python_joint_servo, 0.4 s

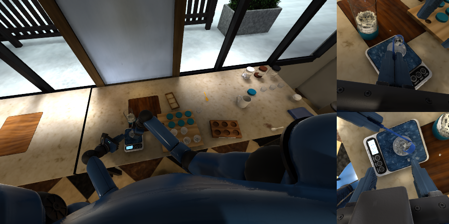R joints -36 15 87 17 -84 -43, 460 139 159, 7 41 -91, 98 -18 0, 66. L joints 32 -12 99 56 -74 93, 456 241 134, 63 -55 -55, -68 -73 -5, 6. Torso joints 770. Base. Head -10 57. Camera 99 -12 922, 53 -10 -84, -18 -98 0
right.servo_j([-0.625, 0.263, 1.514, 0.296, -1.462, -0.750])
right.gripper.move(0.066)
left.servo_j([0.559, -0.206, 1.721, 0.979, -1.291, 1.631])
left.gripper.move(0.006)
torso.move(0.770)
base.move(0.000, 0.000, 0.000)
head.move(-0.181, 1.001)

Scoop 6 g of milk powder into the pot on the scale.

right.servo_j([-0.625, 0.264, 1.512, 0.296, -1.462, -0.750])
left.servo_j([0.435, -0.195, 1.873, 0.721, -1.335, 1.875])
left.gripper.move(0.000)
head.move(-0.181, 1.000)
